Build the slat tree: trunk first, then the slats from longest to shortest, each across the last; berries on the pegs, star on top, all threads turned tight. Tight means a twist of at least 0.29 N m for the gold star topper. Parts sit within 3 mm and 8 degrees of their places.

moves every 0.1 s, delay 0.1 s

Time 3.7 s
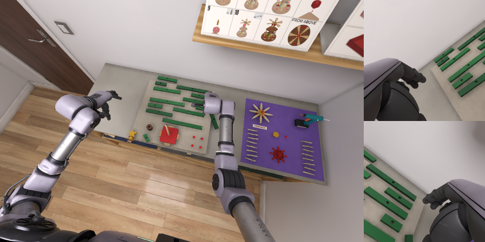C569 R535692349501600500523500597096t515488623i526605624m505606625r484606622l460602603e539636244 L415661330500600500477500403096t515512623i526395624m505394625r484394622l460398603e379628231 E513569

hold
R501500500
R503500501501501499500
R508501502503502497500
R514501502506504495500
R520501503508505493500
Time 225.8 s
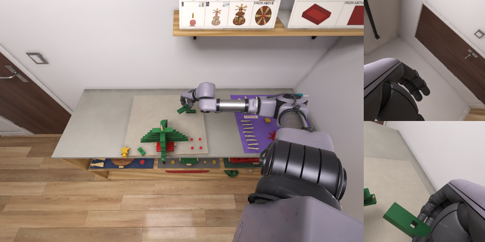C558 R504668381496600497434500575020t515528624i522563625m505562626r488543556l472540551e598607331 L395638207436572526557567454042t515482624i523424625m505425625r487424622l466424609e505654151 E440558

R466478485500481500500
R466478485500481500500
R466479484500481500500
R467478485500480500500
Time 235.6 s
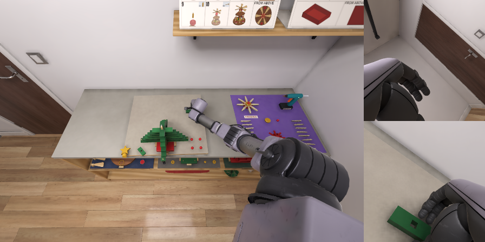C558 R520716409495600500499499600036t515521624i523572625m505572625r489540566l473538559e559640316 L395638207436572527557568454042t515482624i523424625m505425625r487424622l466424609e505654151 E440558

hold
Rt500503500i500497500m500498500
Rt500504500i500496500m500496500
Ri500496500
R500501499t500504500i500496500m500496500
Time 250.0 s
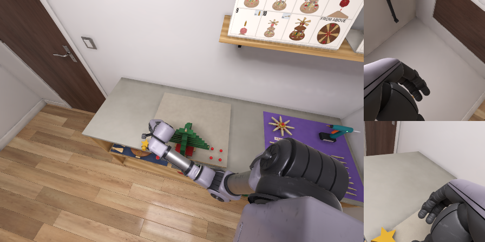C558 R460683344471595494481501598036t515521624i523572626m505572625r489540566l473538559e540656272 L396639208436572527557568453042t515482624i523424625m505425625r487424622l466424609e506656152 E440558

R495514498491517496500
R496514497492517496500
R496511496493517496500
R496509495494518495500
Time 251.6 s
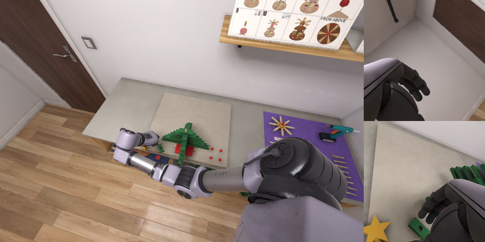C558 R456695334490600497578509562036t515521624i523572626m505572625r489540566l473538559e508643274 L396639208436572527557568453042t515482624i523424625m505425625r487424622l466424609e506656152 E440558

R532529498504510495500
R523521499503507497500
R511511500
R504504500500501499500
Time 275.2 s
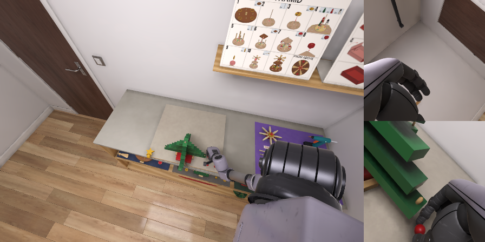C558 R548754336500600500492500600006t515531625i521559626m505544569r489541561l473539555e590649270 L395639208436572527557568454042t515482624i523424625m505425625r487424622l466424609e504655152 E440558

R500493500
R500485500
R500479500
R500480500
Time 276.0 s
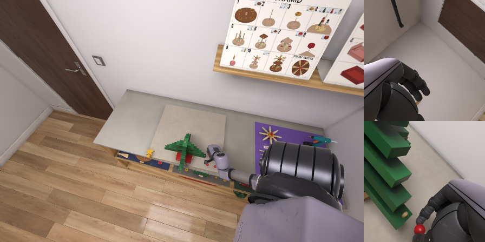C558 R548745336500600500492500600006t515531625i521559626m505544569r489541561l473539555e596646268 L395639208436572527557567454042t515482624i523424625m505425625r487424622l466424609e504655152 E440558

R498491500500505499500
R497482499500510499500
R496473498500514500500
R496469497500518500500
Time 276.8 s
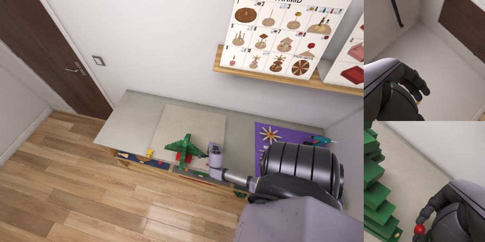C558 R544730334500600500526500596006t515531625i521559626m505544569r489541561l473539555e595646264 L395639208436572527557568454042t515482624i523424625m505425625r487424622l466424609e505655152 E440558

R491504495500506499500
R496502498
hold
hold
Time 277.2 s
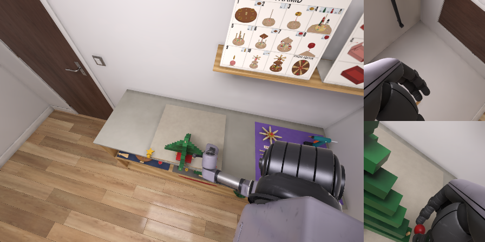C558 R541731332500600500536500593006t515531625i521559626m505544569r489541561l473539555e589649261 L395639208436572527557568454042t515482624i523424625m505425625r487424622l466424609e505655152 E440558

R498501501
R497502501
R495503501
R495504501
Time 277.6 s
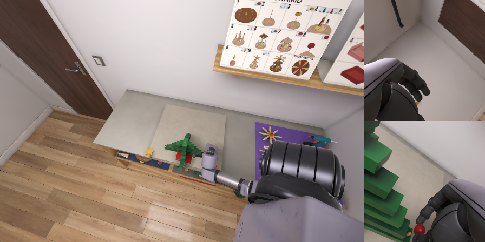C558 R540731333500600500536500593006t515531625i521559626m505544569r489541561l473539555e589650262 L395639208436572527557568454042t515482624i523424625m505425625r487424622l466424609e504655152 E440558

R496505501
R499505500
R500505499
R500505500
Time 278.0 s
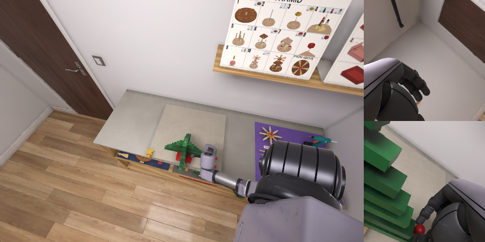C558 R539733333501600500536500593006t515531625i521559626m505544569r489541561l473539555e587651262 L395639208436572527557568454042t515482624i523424625m505425625r487424622l466424609e505655152 E440558

R500505500
R500504500
R500504500
R500503500
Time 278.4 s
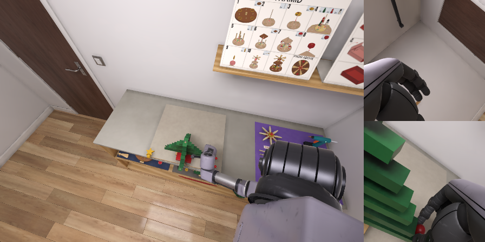C558 R539735333500600500536500593006t515531625i521559626m505544569r489541561l473539555e586651262 L395639208436572527557567454042t515482624i523424625m505425625r487424622l466424609e504655152 E440558

R500502500
hold
hold
hold
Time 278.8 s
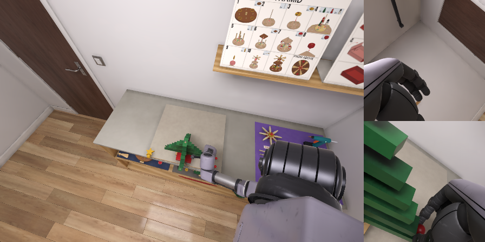C558 R539736333500600500536500593006t515531625i521559626m505544569r489541561l473539555e585651262 L395639208436572527557568454042t515482624i523424625m505425625r487424622l466424609e504655152 E440558

R500501500
R500502500t501504499i500496498
Rt500501500i500499500
Rt500499500i500501500
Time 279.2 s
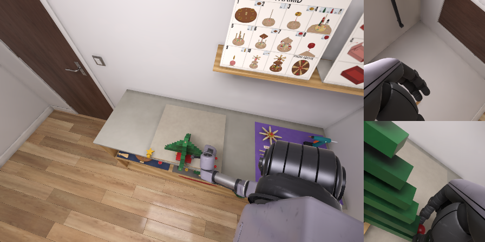C558 R539737333500600500536500593006t515531625i521559626m505544569r489541561l473539555e585651262 L395639208436572527557567454042t515482624i523424625m505425625r487424622l466424609e504655152 E440558

hold
Rt500499500i500501500
Rt500499500i500501500
Rt500497500i500503500
Rt501494500i501508500m500500502r500500501l500500501
Rt500496500i500506500m500500503r500499503l500499503
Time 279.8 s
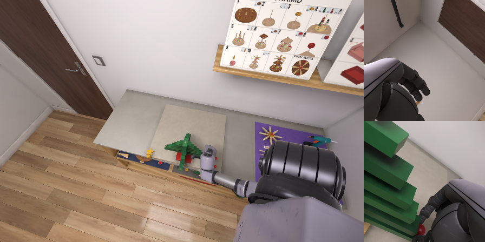C558 R539737333500600500536500593009t515528625i522561626m505544569r489541561l473539555e585651262 L395639208436572527557567454042t515482624i523424625m505425625r487424622l466424609e504655152 E440558

Rt500499500m500500504r500499504l500499504
Rm500500503
Rm500500502r500500502
R500499500l500500501
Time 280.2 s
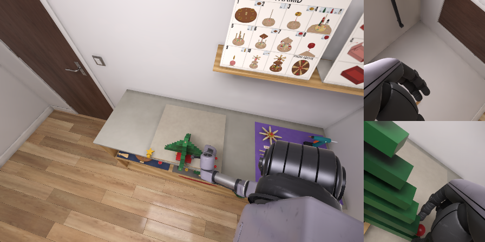C558 R539737333500600500536500593016t515525625i522567626m505544573r489540565l473538559e585651262 L395639208436572527557567454042t515482624i523424625m505425625r487424622l466424609e504655152 E440558

R501495500
R503490500
R509486499
R516487498500501500500
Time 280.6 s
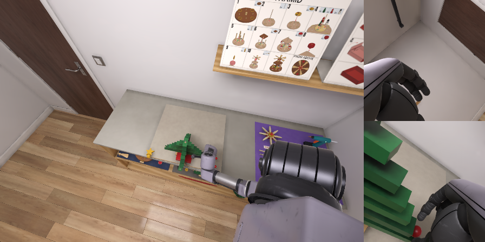C558 R539734333500600500536500593015t515525625i522567626m505544574r489540566l473538559e586651262 L395639208436572527557568454042t515482624i523424625m505425625r487424622l466424609e504655152 E440558

R527500499500502500500
R533514500500503500500
R537524501500504500500
R535526501500505500500
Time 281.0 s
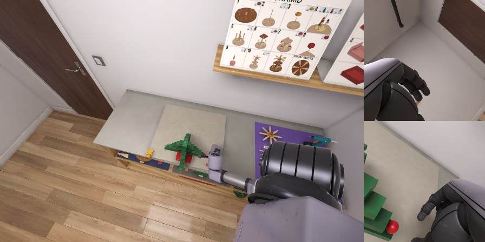C558 R551736332500600500539500592015t515525625i522567626m505544574r489540566l473538559e594647263 L395639208436572527557567454042t515482624i523424625m505425625r487424622l466424609e504655152 E440558

R527520501
R518513501500502500500
R509507501
hold
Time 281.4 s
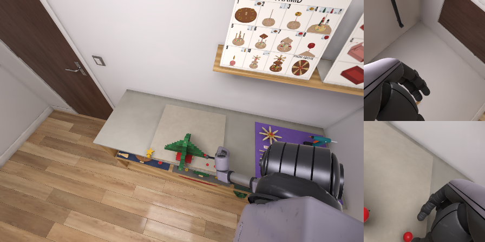C558 R561743333500600500543500590015t515525625i522567626m505544574r489540566l473538559e597646265 L395639208436572527557567454042t515482624i523424625m505425625r487424622l466424609e504655152 E440558

hold
hold
R500505500
R500511499
R500517499
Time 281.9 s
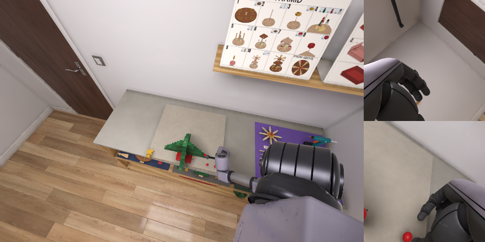C558 R562744333500600500543500590015t515525625i522567626m505544574r489540566l473538559e596646265 L395639208436572527557567454042t515482624i523424625m505425625r487424622l466424609e504655152 E440558

R499521500
R499520500
R500514500
R501509500
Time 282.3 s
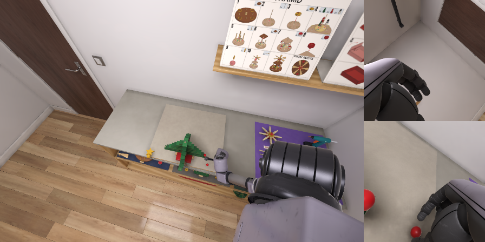C558 R561752333500600500543500590015t515525625i522567626m505544574r489540566l473538559e591649266 L395639208436572527557568454042t515482624i523424625m505425625r487424622l466424609e505655152 E440558

R500505501
R500503500
Ri500501500
hold
Rt500500499i500502499
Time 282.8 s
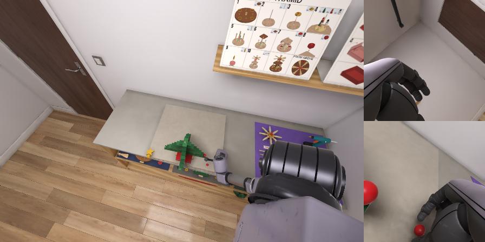C558 R561753332500600500543500590016t515525625i522567626m505544574r489540566l473538559e588648266 L394638207436572527557567453042t515482624i523424625m505425625r487424622l466424609e503654151 E440558

hold
R500500499i500502500
R500499499
R500499499t501503500i500497500m500500499r500500499l500500499
Rm500500497r500500497l500500497
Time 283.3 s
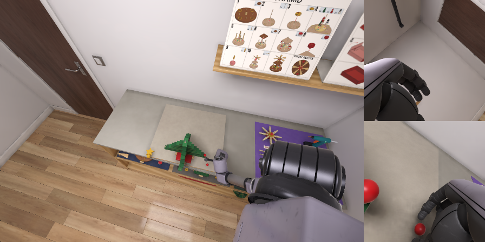C558 R561754333500600500543500590017t515525624i522569625m505544574r489540566l473538559e589650267 L395639208436572527557567454042t515482624i523424625m505425625r487424622l466424609e504655152 E440558

Rt500503500
Rt499499501i500501501m500500502r500500502l500500501
Rt500501501i500498501r500500503
Rt500503500i500496500
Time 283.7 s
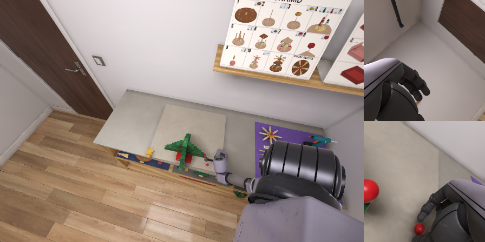C558 R561754333500600500543500590013t515527624i522567626m505544573r489540565l473538558e589650267 L395639208436572527557568454042t515482624i523424625m505425625r487424622l466424609e504655152 E440558

Rt500505500i499494500l500500501
Rt500505500i500494500
Rt500504500i500494500
Rt500501500i500497499
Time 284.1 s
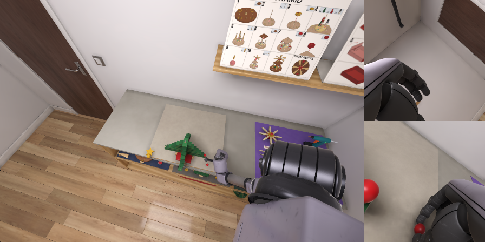C558 R561754333500600500543500590006t515531625i522561626m505544574r489540566l473538559e589650267 L395639208436572527557568454042t515482624i523424625m505425625r487424622l466424609e504655152 E440558

Rt501504499i500495498m500500498r500500498l500500498
Rt501505498m500500497r500500497
Rt501507498i500494498m500500497r500500497l500500497
Rm500500497r500500497
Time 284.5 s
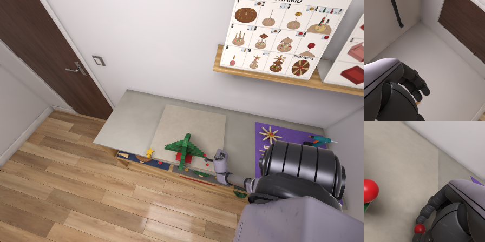C558 R561754333500600500543500590005t515532624i522560626m505544572r489540564l473538558e589650267 L395639208436572527557567454042t515482624i523424625m505425625r487424622l466424609e504655152 E440558

hold
hold
R500497500m500500498r500501499l500501499
R500492500
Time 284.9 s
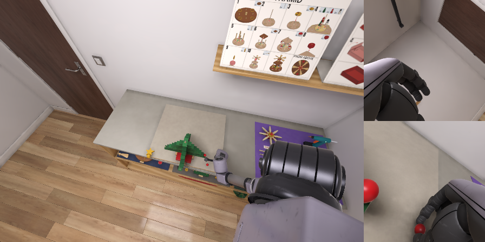C558 R561754333500600500543500590005t515532624i522560626m505544570r489540562l473538556e589650267 L395639208436572527557567454042t515482624i523424625m505425625r487424622l466424609e504655152 E440558

R500485500
R500481501
R500481501
R500486500
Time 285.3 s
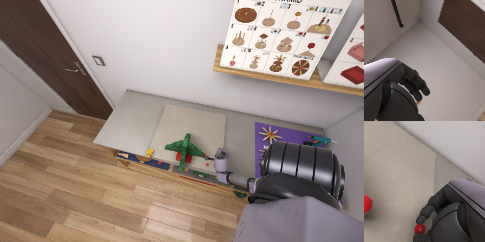C558 R561748333500600500543500590005t515532624i522560626m505544568r488541561l473539555e593648266 L395639208436572527557568454042t515482624i523424625m505425625r487424622l466424609e504655152 E440558

R500492499
hold
hold
hold
R497498506500496501500
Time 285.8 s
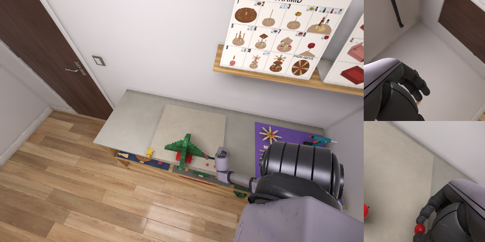C558 R561745333500600500543500590005t515532624i522560626m505544568r488541561l473539555e596646265 L395639208436572527557567454042t515482624i523424625m505425625r487424622l466424609e504655152 E440558

R493495512500492501500
R490491518500487500500
R487490521500483500500
R487489523500482500500
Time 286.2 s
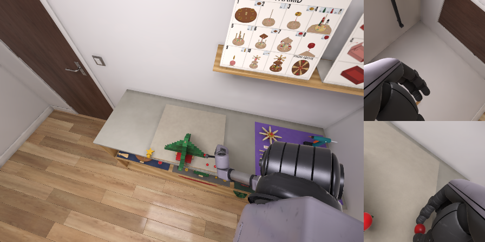C558 R559743337500600500533500594005t515532624i522560626m505544568r488541561l473539555e597645268 L395639208436572527557567454042t515482624i523424625m505425625r487424622l466424609e504655152 E440558

R487488524500481500500
R486488523500481500500
R487489523501482500500
R486489524501482500500
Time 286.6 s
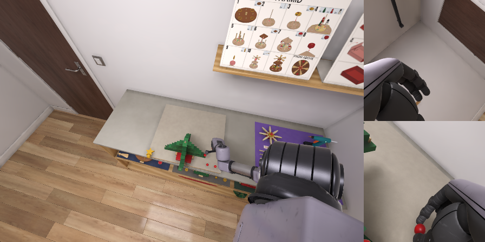C558 R553738347500600500506500600005t515532624i522560626m505544568r488541561l473539555e600643276 L395639208436572527557567454042t515482624i523424625m505425625r487424622l466424609e504655152 E440558

R486489524500481500500
R485488524500481501500
R486488524500481501500
R487488523500482500500
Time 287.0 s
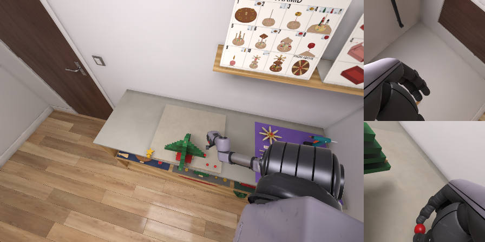C558 R547733357500600500479500598005t515532624i522560626m505544568r488541561l473539555e601641285 L395639208436572527557568454042t515482624i523424625m505425625r487424622l466424609e504655152 E440558

R487489523500482500500
R486489524500481500500
R485489523500481500500
R483491520500481500500
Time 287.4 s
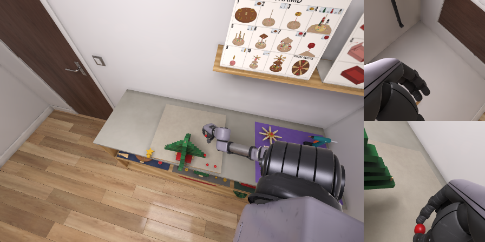C558 R541729367500600500453500588005t515532624i522560626m505544568r488541561l473539555e600638294 L395639208436572527557567454042t515482624i523424625m505425625r487424622l466424609e504655152 E440558

R481494515500482500500
R477497509500482500500
R473501504500482499500
R471503502500481499500
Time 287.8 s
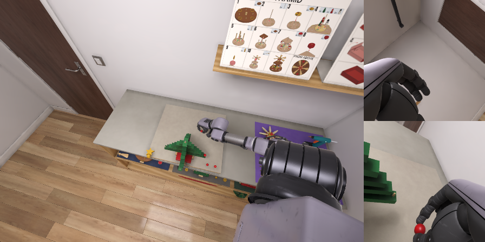C558 R533726373499600500431500573005t515532624i522560626m505544568r488541561l473539555e596637302 L395639208436572527557568454042t515482624i523424625m505425625r487424622l466424609e505655152 E440558

R470503501500481500500
R471502501500481500500
R472502501500482500500
R477502501500485500500
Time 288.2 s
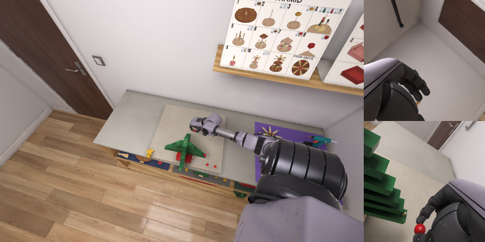C558 R521727374500600500414500551005t515532624i522560626m505544568r488541561l473539555e586640307 L395639208436572526557568454042t515482624i523424625m505425625r487424622l466424609e505655152 E440558

R484501500500489500500
R492501500500494500500
hold
hold
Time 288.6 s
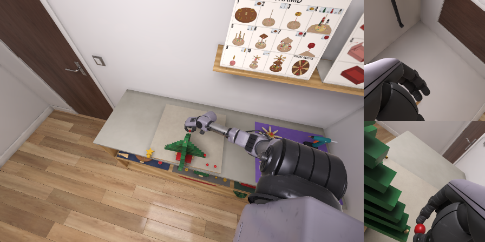C558 R513728374500600500407500536005t515532624i522560626m505544568r488541561l473539555e579641310 L395639208436572527557568454042t515482624i523424625m505425625r487424622l466424609e505655152 E440558

hold
R500501498
R499502496
R498503494
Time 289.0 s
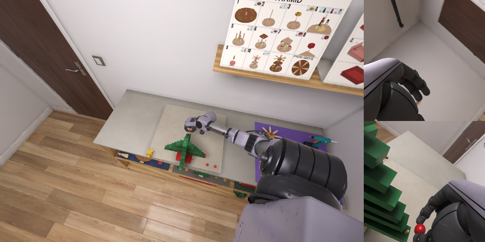C558 R513728374500600500407500536005t515532624i522560626m505544568r488541561l473539555e579642310 L395639208436572527557568454042t515482624i523424625m505425625r487424622l466424609e504655152 E440558

R498504494
R499505495
R499505497
R500505500
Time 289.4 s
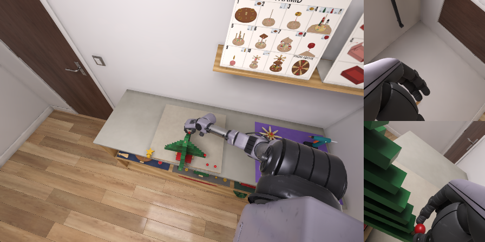C558 R512730371500600500407500536005t515532624i522560626m505544568r488541561l473539555e579643308 L395639208436572527557567454042t515482624i523424625m505425625r487424622l466424609e504655152 E440558

R500505501
R500505500
R500505499
R500504500
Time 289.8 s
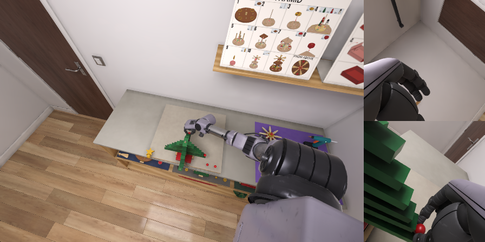C558 R512732371500600500407500536005t515532624i522560626m505544568r488541561l473539555e577643308 L395639208436572527557568454042t515482624i523424625m505425625r487424622l466424609e504655152 E440558

R500503500
hold
R500501500
hold
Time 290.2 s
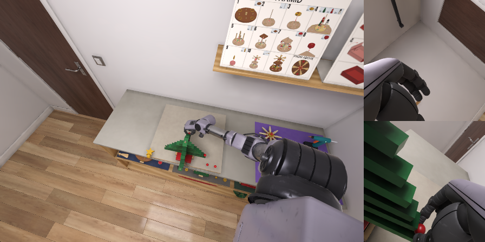C558 R512733371500600500407500536005t515532624i522560626m505544568r488541561l473539555e576644307 L395639208436572527557567454042t515482624i523424625m505425625r487424622l466424609e505655152 E440558

Rt502506499
hold
R499501500
R498501500
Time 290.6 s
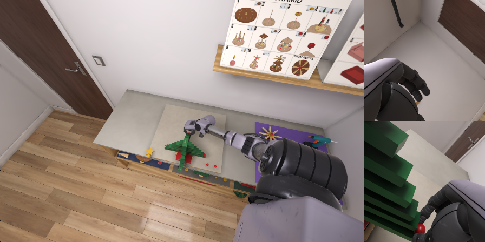C558 R512733372500600500407500536005t515532625i522560626m505544568r488541561l473539555e576644307 L395639208436572527557568454042t515482624i523424625m505425625r487424622l466424609e504655152 E440558

R498501501
R498501501
R499501500
hold
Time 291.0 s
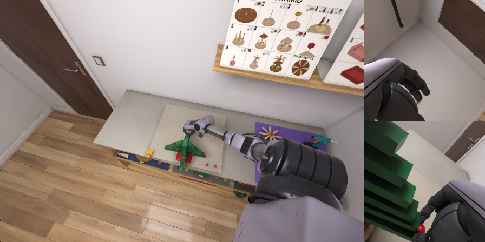C558 R511734372500600500407500536005t515532625i522560626m505544568r488541561l473539555e575644308 L395639208436572527557567454042t515482624i523424625m505425625r487424622l466424609e504655152 E440558

hold
Rt501505499i500496499
Rt500502500i500499500
Rt500499500i500501500
hold
